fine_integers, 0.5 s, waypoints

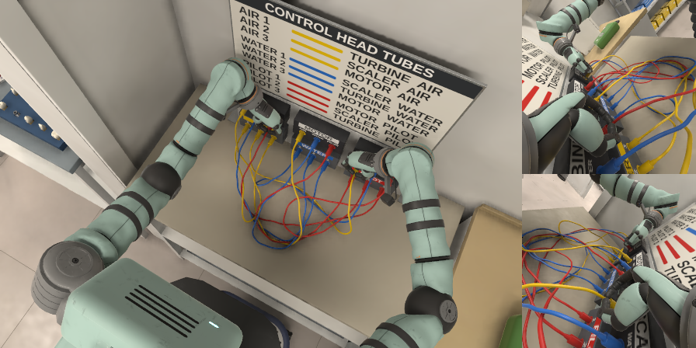R 565 -125 156, 4 0 -100, 14 99 0, 0, tips 15 31 91, 16 44 93, 5 37 57. L 569 117 155, 4 0 -100, -6 100 0, 0, tips 15 -32 90, 16 -43 92, 6 -38 53. Base. Camera 100 -122 1130, 34 19 -92, 47 -88 -1
56454,-12472,15572,2112,30918,0,0,1526,3066,9065,1575,4365,9308,497,3671,5738,56910,11733,15494,-1008,30999,0,0,1549,-3174,9014,1588,-4350,9214,573,-3777,5295,0,0,0

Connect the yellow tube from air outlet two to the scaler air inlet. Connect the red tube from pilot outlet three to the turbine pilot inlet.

56761,-12508,15400,2180,30910,21,7,1641,4468,8272,1888,3032,8287,490,3675,5728,57276,11772,15462,-1060,31007,1,0,1805,-5175,7548,2123,-2435,7515,573,-3780,5286,43,-3,-6
